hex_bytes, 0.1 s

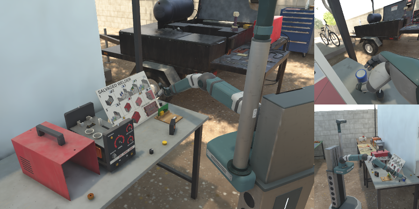R -28 760 1606, -73 65 22, 29 0 96, 54, tips 15 13 124, 21 81 125, 4 81 125. Base. Camera 816, -1 46 89, 100 2 0

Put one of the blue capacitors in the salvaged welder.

8027FE82E8008008006F9800800800800800800800800800800800800
